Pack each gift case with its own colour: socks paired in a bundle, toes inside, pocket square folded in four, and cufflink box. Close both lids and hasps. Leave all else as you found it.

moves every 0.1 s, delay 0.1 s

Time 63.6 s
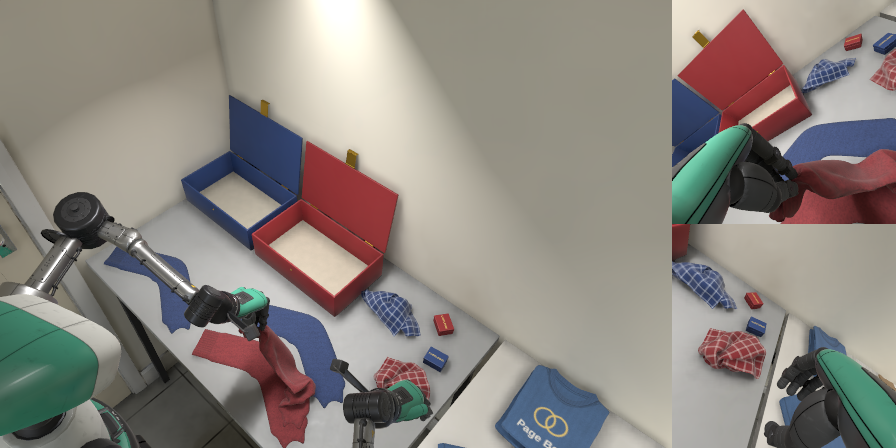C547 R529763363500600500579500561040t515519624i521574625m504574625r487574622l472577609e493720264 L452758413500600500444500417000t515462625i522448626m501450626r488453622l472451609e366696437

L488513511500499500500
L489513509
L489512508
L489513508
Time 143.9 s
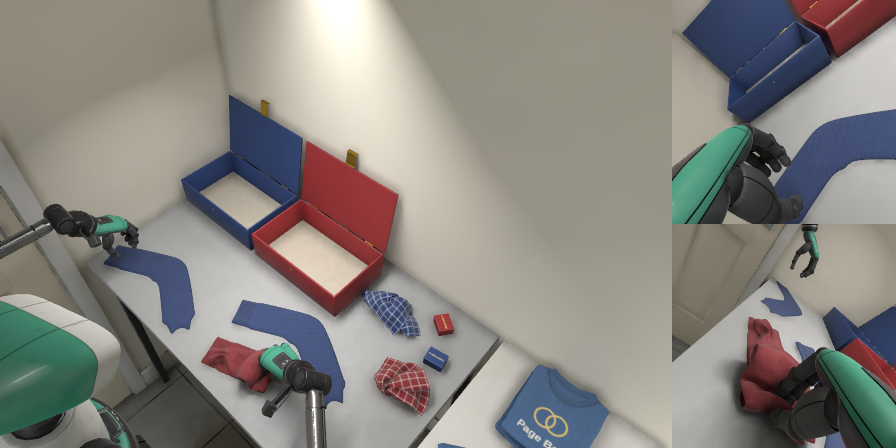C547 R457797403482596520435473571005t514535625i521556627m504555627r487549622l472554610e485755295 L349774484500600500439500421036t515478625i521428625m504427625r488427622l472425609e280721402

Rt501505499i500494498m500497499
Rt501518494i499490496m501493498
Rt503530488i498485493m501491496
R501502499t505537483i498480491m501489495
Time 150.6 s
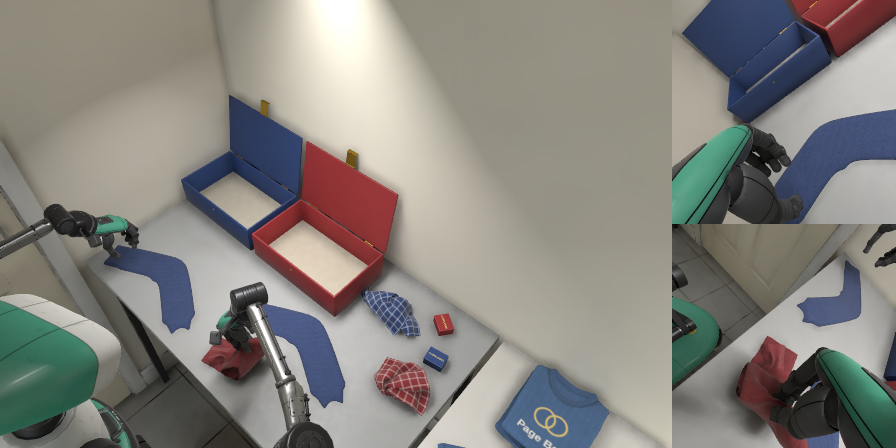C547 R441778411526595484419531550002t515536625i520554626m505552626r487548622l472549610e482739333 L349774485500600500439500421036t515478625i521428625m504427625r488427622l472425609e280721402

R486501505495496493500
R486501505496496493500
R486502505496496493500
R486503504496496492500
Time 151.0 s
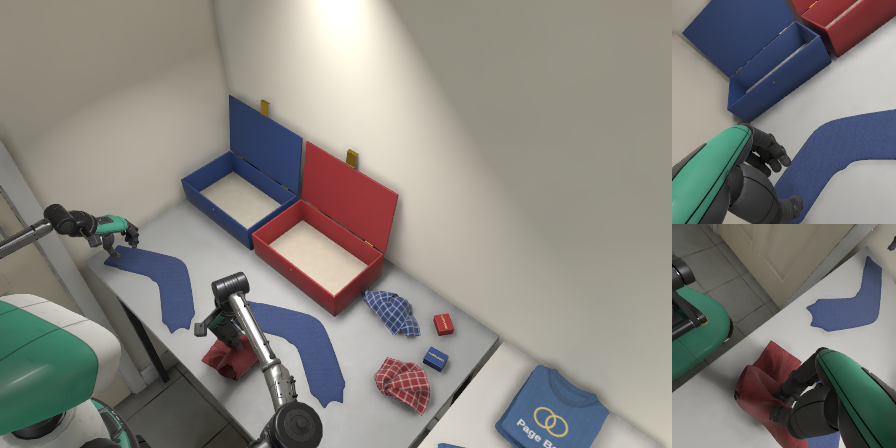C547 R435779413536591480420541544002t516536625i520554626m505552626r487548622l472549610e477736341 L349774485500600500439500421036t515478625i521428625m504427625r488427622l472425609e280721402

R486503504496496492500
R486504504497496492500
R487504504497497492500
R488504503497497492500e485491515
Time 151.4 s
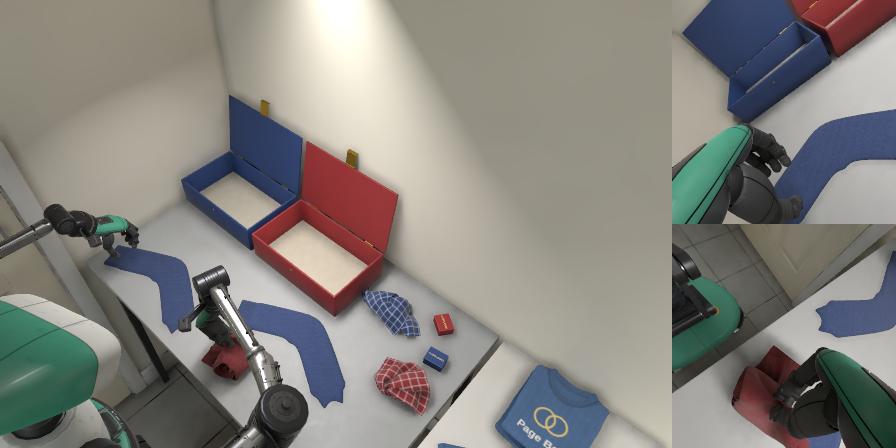C547 R430780415547585477423552537001t516536625i520554627m505552626r487548622l472549610e471734348 L349774485500600500439500421036t515478625i521428625m504427625r488427622l472425609e280721402

R488504503497497493500e486489514
R490505503497497493500e486489513
R491506503497497493500r500499500e486491511
R492506502498497494500e487492510
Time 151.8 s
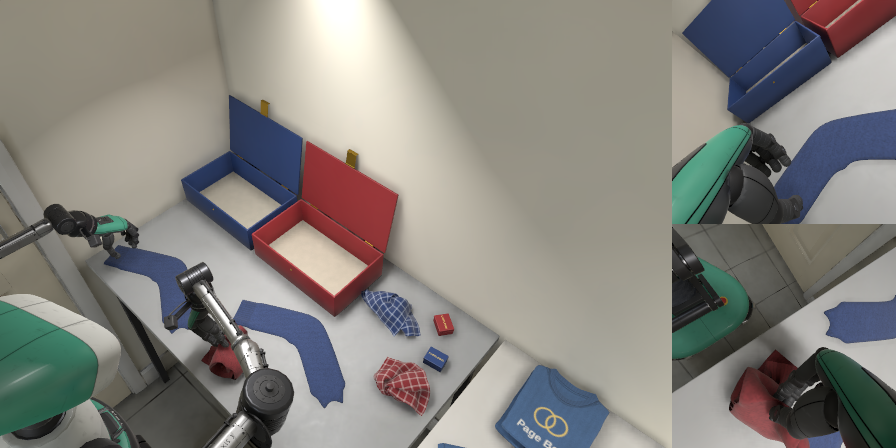C547 R426782416556579475427561531001t516536625i520554627m505552626r487548621l472549610e465730354 L349774485500600500439500421036t515478625i521428625m504427625r488427622l472425609e280721402

R492506502498498494500e487494509
R493506502498498495500
R494506501498498495500
R495506501499498496500
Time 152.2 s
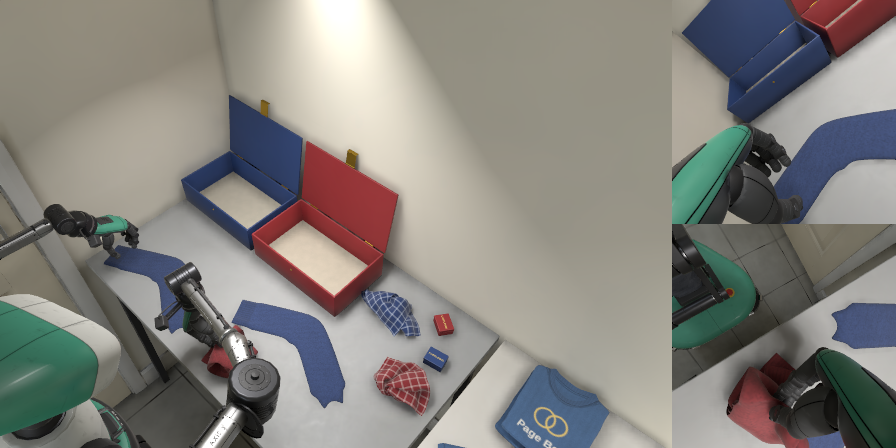C547 R423784417563573475431568527001t516536625i520554627m505552626r487547622l472549610e459728358 L349774485500600499439500421036t515478625i521428625m504427625r488427622l472425609e280721402

R496505501499498496500
R497504501499499497500
hold
R499501500500500499500
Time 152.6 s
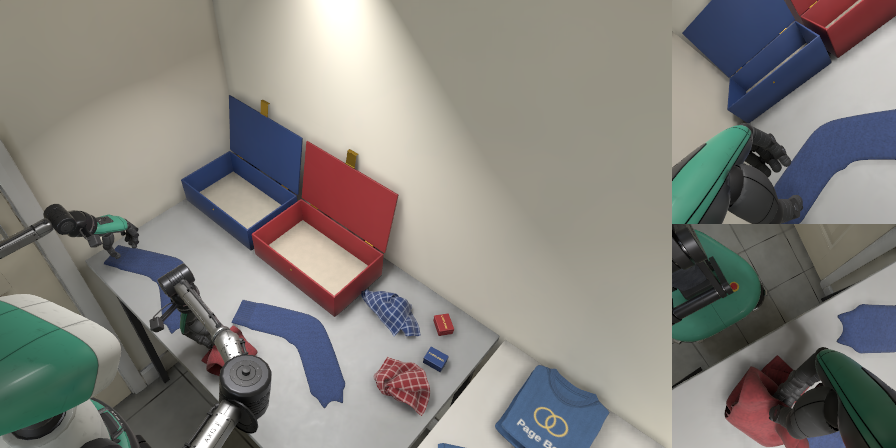C547 R422786417567570475434572524001t516536625i520554627m505552626r487547622l472549610e455728359 L349774485500600500439500421036t515478625i521428625m504427625r488427622l472425609e280721402

hold
hold
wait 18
R499500500
R497501501
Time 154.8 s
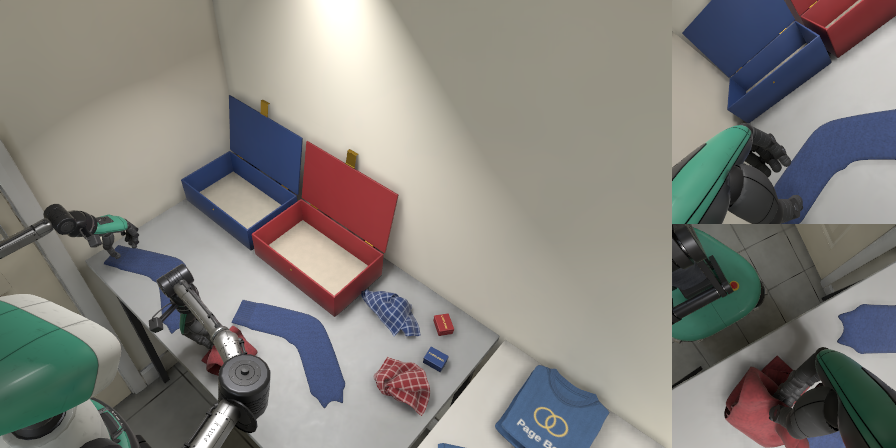C547 R422786417567569475435572524001t516536625i520554627m505552626r487547622l472549610e455728360 L349774485500600499439500421036t515478625i521428625m504427625r488427622l472425609e280721402

R495502501
R494502502
R494502502
R495502502
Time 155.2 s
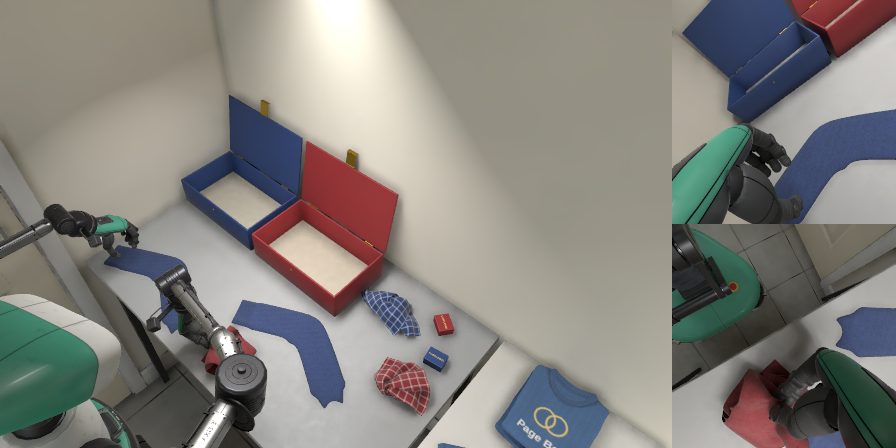C547 R420787418567569475435572524001t516536625i520554627m505552626r487547622l472549610e453728360 L349774485500600499439500421036t515478625i521428625m504427625r488427622l472425609e280721402

R496502501
R496501501
hold
R499500500
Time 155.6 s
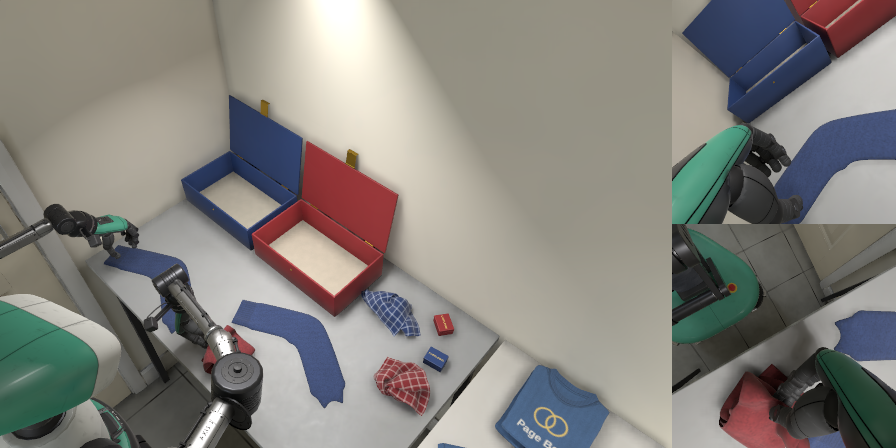C547 R418788418567569475435572524001t516536625i520554627m505552626r487547622l472549610e451728361 L349774485500600499439500421036t515478625i521428625m504427625r488427622l472425609e280721402

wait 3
R499499500t503531485i500482492m499493496r500502500l500502500
R498499501t501513494i501496497m499504498r499511501l498509501
R498499501t500493499i502512499m499516500r500521501l499520501
R498499501t500484500i503517500m500513500r499521500l500522500
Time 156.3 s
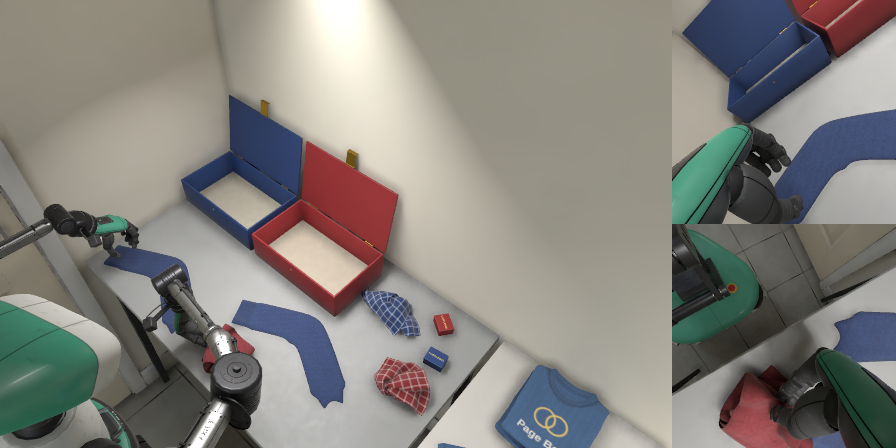C547 R418788419567569475435572524002t515537625i518555626m504553625r487551622l472552610e451728361 L349774485500600499439500421036t515478625i521428625m504427625r488427622l472425609e280721402

R498499500t499481500i501517499m500516500r501513499l502514499
R497500501t499489500i501509499m500508500r501507499l502506499
R497500501t500497500i500502500l501503499
hold
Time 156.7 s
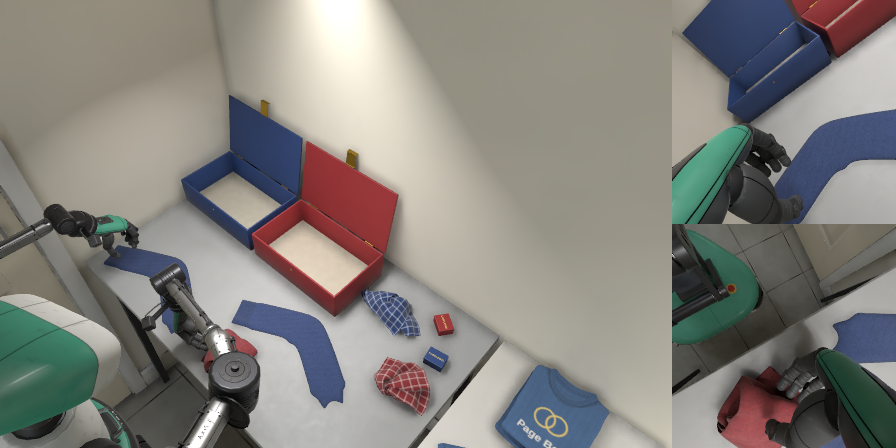C547 R417788419567569475435572524037t515521624i521573625m504572625r487571622l472573610e450728361 L349774485500600499439500421036t515478625i521428625m504427625r488427622l472425609e280721402

R499499500
hold
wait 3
R497496501500500501500t500495500i500505500m500505500r500505500l500505500
R495492501t500490500i500511500m500511500r500510500l500511500
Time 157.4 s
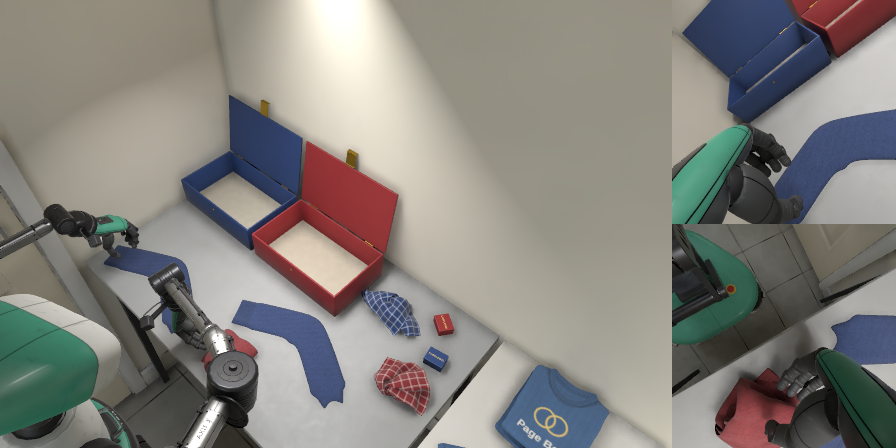C547 R416787419567569475435572524036t515521624i521572626m504572625r488573621l473575609e449728362 L349774485500600499439500421036t515478625i521428625m504427625r488427622l472425609e280721402

R493488502501500501500t500489500i500511500m500511500r500510500l500509500
R492486502501500502500t500493500
R492485503501500503500r500503500l500503500
R493485502501500503500l500502500
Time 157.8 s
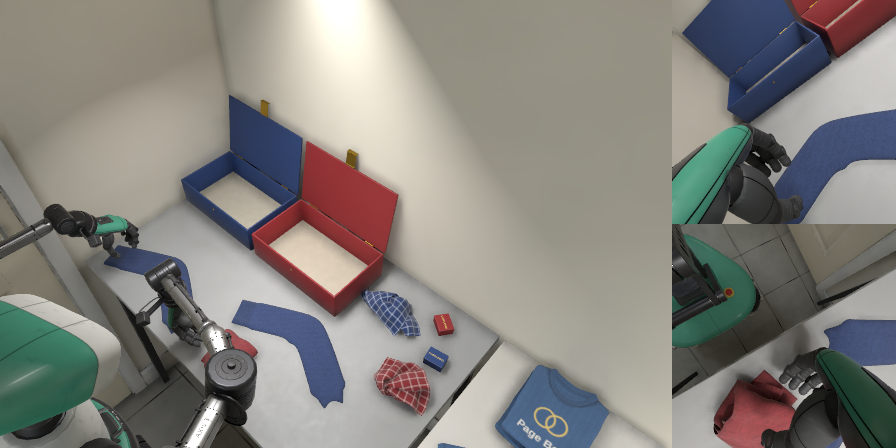C547 R414784420566571475434571525058t515510624i521584626m504584625r488584621l472585609e448727362 L349774485500600499439500421036t515478625i521428625m504427625r488427622l472425609e280721402

R496485501502500503500e505491500
R499486500502501504500e509489499
R503488499502501506500e514490497
R507489498502501507500e519493494
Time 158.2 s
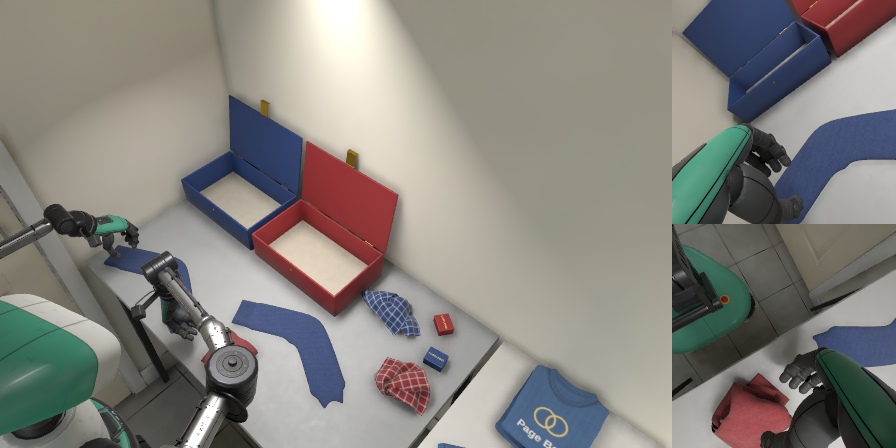C547 R412778421563574477430567526060t515509624i521584626m504584625r487585621l472587609e450724362 L349774485500600499439500421036t515478625i521428625m504427625r488427622l472425609e280721402

R512489496503501508500e526492491
R516489494503502509500e531490487
R521489491504502511500e536495482
R524490490504502512500e537502477
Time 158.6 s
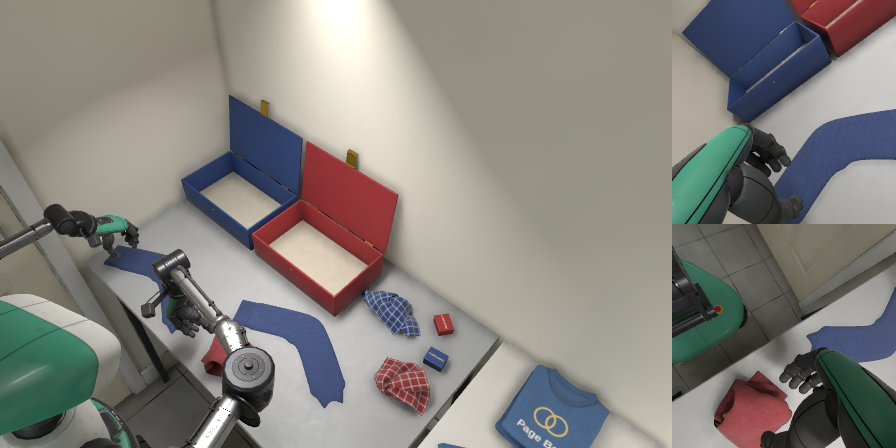C547 R415774419554582479424558530060t515509624i521584626m504585625r487585621l472587609e459720359 L349774485500600499439500421036t515478625i521428625m504427625r488427622l472425609e280721402

R526491490505502513500
R526492490505503513500
R525494490505503513500
R524496490504502512500
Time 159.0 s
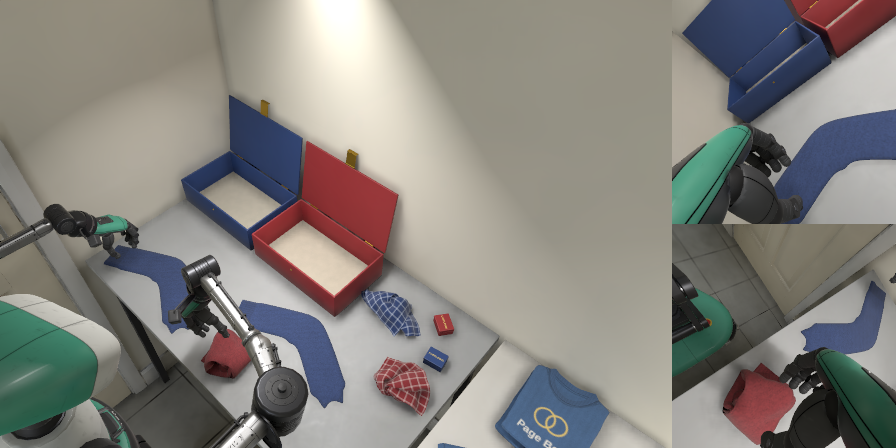C547 R425770416538591484416541536060t515509624i521584626m504585625r487585621l472587609e474722349 L349774485500600499439500421036t515478625i521428625m504427625r488427622l472425609e280721402

R521497491504502512500
R519498493505501512500e517517474
R517500494505501511500
R515501494505501511500
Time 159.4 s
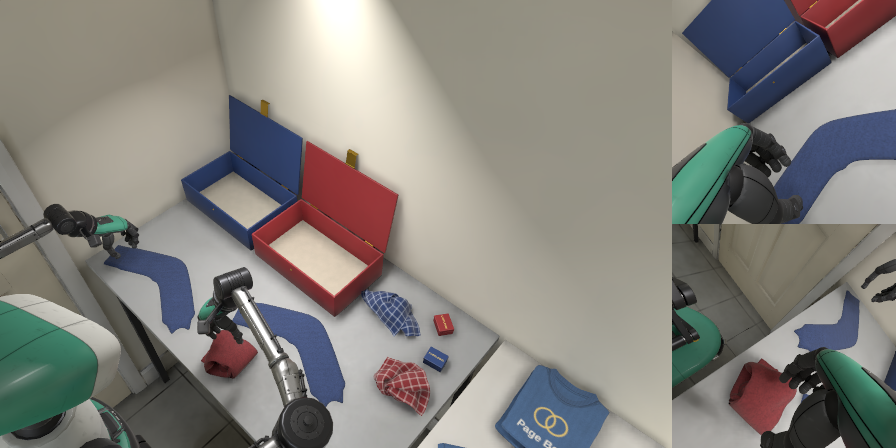C547 R433769412522597490412524541060t515509624i521584626m504585625r487585621l472587609e483727337 L349774485500600499439500421036t515478625i521428625m504427625r488427622l472425609e280721402

R514502495505502511500
R513503495504502510500
R512504495504501510500
R511504495504501510500
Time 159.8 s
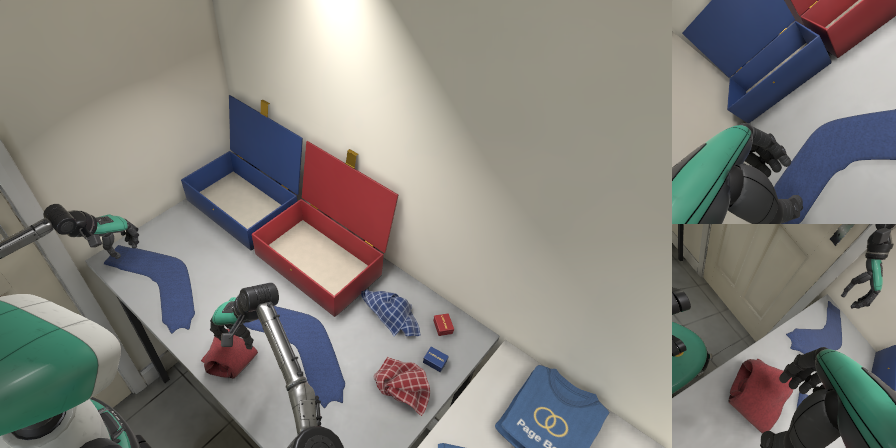C547 R438770410507600497410508544060t515509624i521584626m504585625r487585621l472587609e488733328 L349774485500600499439500421036t515478625i521428625m504427625r488427622l472425609e280721402

R511505495504501509500
R510505496504501508500
R508506497504501508500
R507506498504501507500
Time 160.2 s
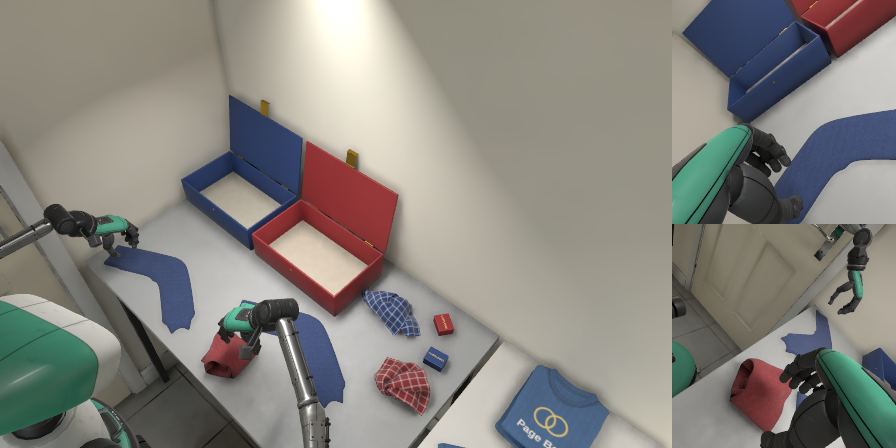C547 R442772409494600503411494545060t515509624i521584626m504585625r487585621l472587609e489738320 L349774485500600499439500421036t515478625i521428625m504427625r488427622l472425609e280721402

R507506497503501506500
R506505498503501506500
R504505498502501505500
R503504498502500504500
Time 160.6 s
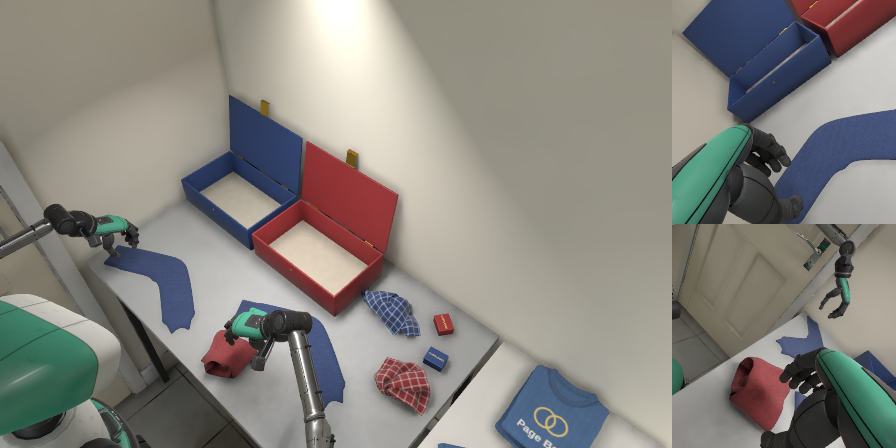C547 R444774408485599508413483546060t515509624i521584626m504585625r487585621l472587609e489742315 L349774485500600499439500421036t515478625i521428625m504427625r488427622l472425609e280721402

R502502499501500503500
R501501500
hold
hold
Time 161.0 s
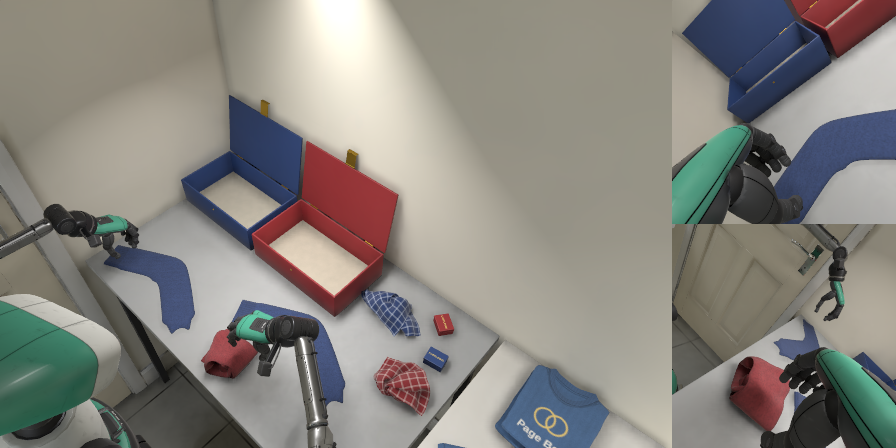C547 R445775408481598510414479546060t515509624i521584626m504585625r487585621l472587609e489743313 L349774485500600499439500421036t515478625i521428625m504427625r488427622l472425609e280721402

R497502500500501500500
R494504500500502500500
R491507500500503500500
R489508501500503501500
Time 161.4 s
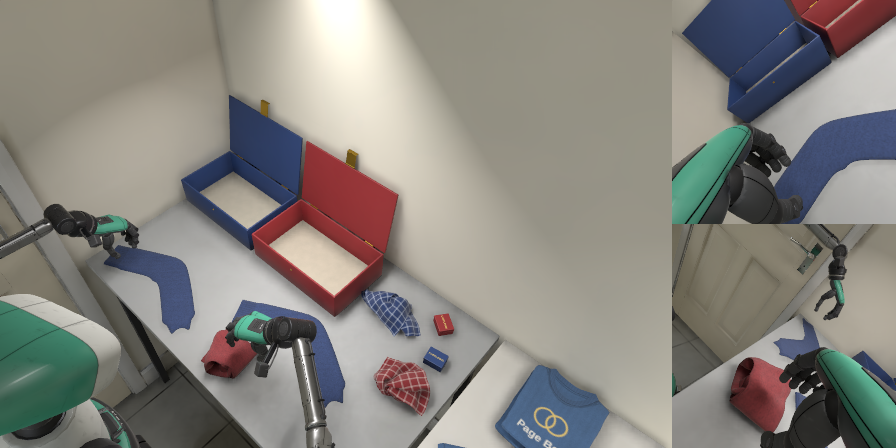C547 R444776408481598510414479547060t515509624i521584626m504585625r487585621l472587609e489744313 L349774485500600499439500421036t515478625i521428625m504427625r488427622l472425609e280721402

R488510502501504501500
R488511502501504501500
R489513502501504501500
R490514502501503501500
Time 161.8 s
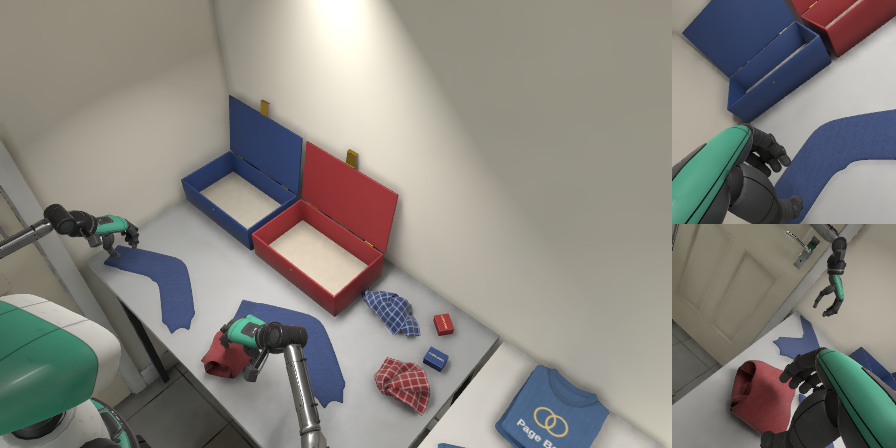C547 R439781409481597512417477551060t515509624i521584626m504585625r487585621l472587609e488746313 L349774485500600499439500421036t515478625i521428625m504427625r488427622l472425609e280721402

R492515502501502501500e498504499
R494516502500502501500
R496515502
R496516502501502501500
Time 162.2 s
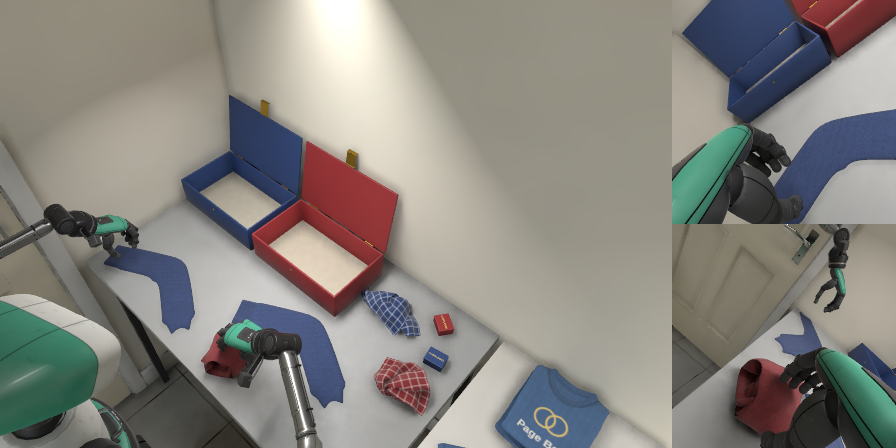C547 R436787410480597513419476554060t515509624i521584626m504585625r487585621l472587609e487748312 L349774485500600499439500421036t515478625i521428625m504427625r488427622l472425609e280721402

R497514502
R497514501
R498511501
R499509501
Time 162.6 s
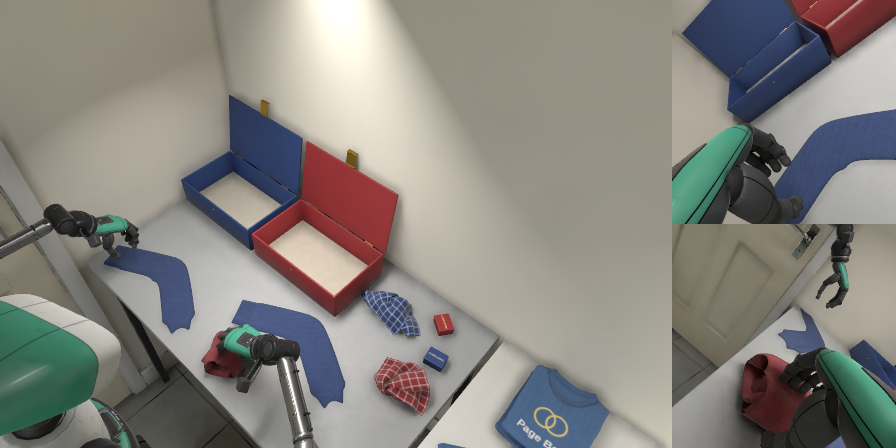C547 R435793410479597514420475555060t515509624i521584626m504585625r487585621l472587609e485751312 L349774485500600500439500421036t515478625i521428625m504427625r488427622l472425609e280721402

R500505501
R500502500
hold
hold
Ri500500499
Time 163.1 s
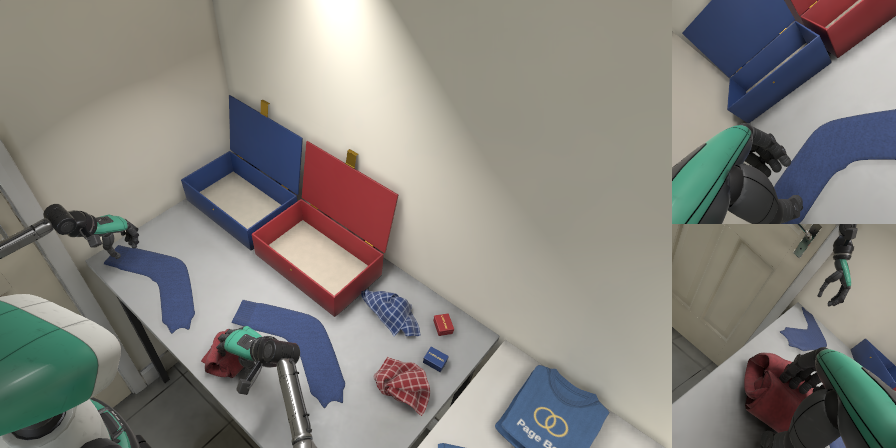C547 R435795411479597514420475555060t515509624i521584625m504585625r487585621l472587609e484752312 L349774485500600499439500421036t515478625i521428625m504427625r488427622l472425609e280721402

Rm501500500
R500501500
R499502500
R499503500
hold
R500502500i500500501
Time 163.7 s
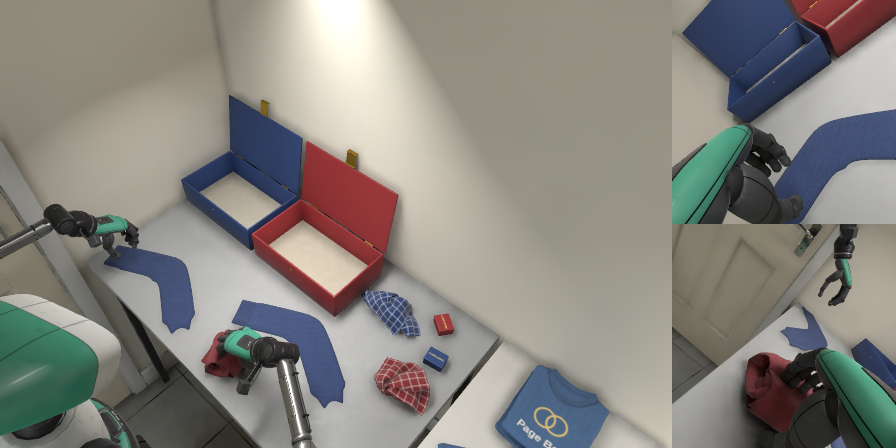C547 R435795411479597514420475555060t515509624i521584625m505584625r487585621l472587609e484752312 L349774485500600500439500421036t515478625i521428625m504427625r488427622l472425609e280721402

Rm499500501
hold
R500501500i500499500
R499502500
hold
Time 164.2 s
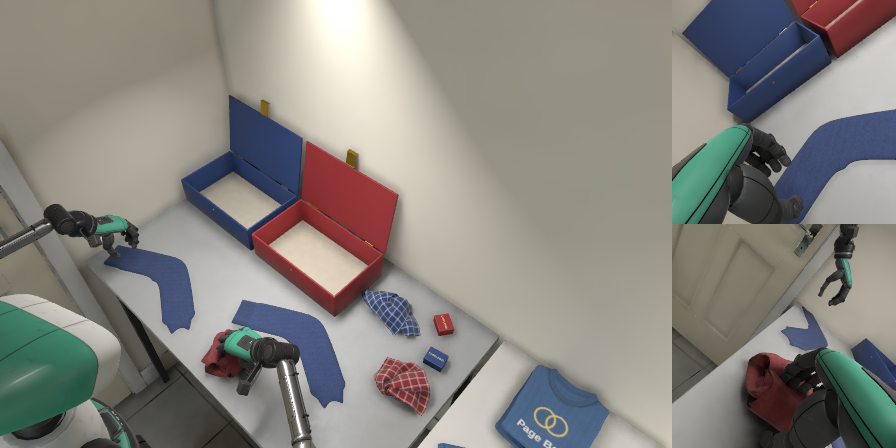C547 R435796411479597514420475555060t515509624i521584626m504584626r487585621l472587609e484752312 L349774485500600500439500421036t515478625i521428625m504427625r488427622l472425609e280721402

hold
R500501500500500500500
hold
R500502500m500500499
hold
Ri501501500
Rm501501500
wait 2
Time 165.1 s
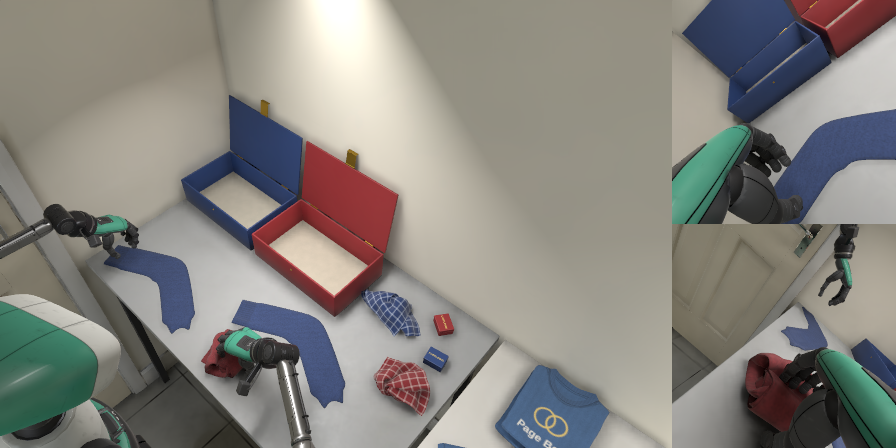C547 R434796411479597515420474555060t515509624i522584625m505584625r487585621l472587609e484753312 L349774484500600500439500421036t515478625i521428625m504427625r488427622l472425609e280721402

Rt500505500i499495500m500496501r500495500l500495500
R500502501
Rt500505500i500495500m499495500r500495500l500496500
R500502500t500504500i500495500m500495500r500495500l500496500
Rt500504500i500495500m500495500r500495500l500495500
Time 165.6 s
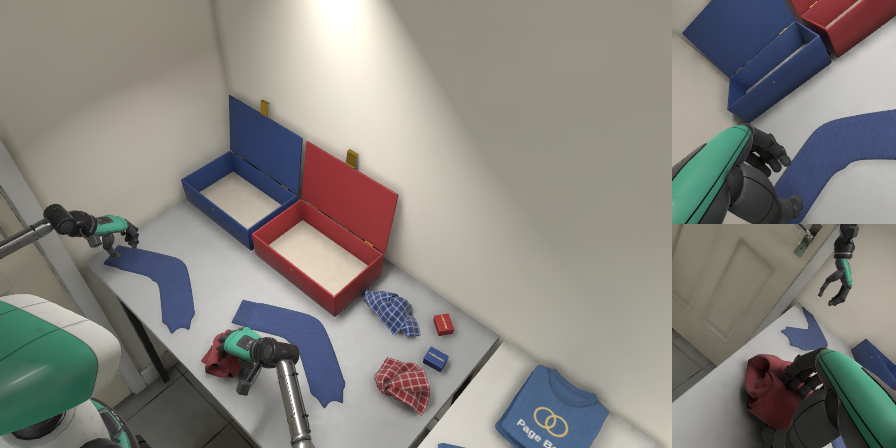C547 R434796411479597515420474555051t515514624i521580625m504580625r488579622l472581609e484753312 L349774485500600500439500421036t515478625i521428625m504427625r488427622l472425609e280721402

Rt500504500i500495500m500495500r500495500
Rt500504500i500495500m500495500r500495500l500496500
Rt500504500i500495500m500495500r500495500l500495500
Rt500504500i500494500m500495500r500495500l500495500
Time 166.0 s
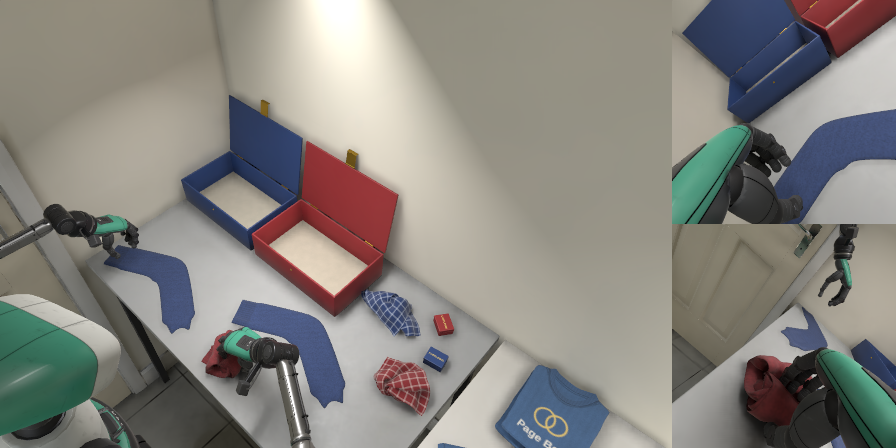C547 R434796411479597515420474554042t515519624i521577626m504576625r488573622l472575609e484753312 L349774485500600500439500421036t515478625i521428625m504427625r488427622l472425609e280721402

R501503500t500504500i500494500m500495500r500495500l500495500
Rt500504500i500494500m500495500r500495500l500495500
R501503499t500504500i500493500m500494500r500495500l500495500
Rt500505500i500493500r500495500l500495500
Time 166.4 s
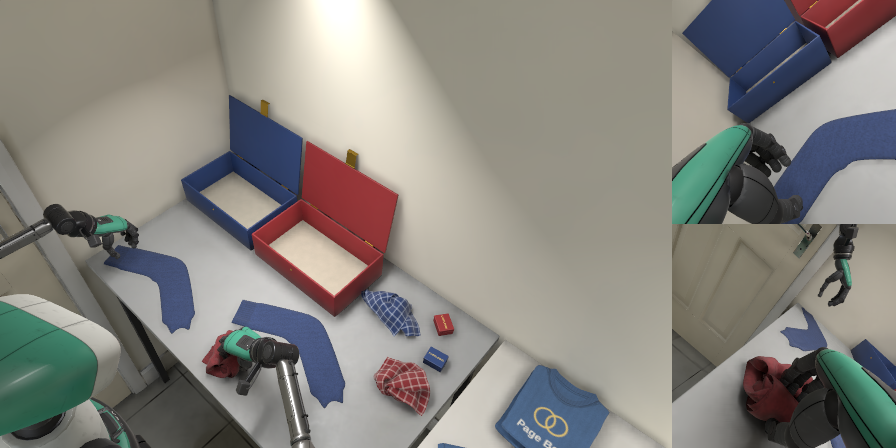C547 R434796411478596515420474554034t515523625i521573626m504573626r488567622l472569609e483753313 L349774484500600500439500421036t515478625i521428625m504427625r488427622l472425609e280721402

Rt500505500i500492500m500494500r500495500l500495500
Rt500505500i500491499m500494500r500495500l500494500
Rt500506500i500495499m500494500r500495500l500494500
R501503499t500506500m500493499r500495500l500494500
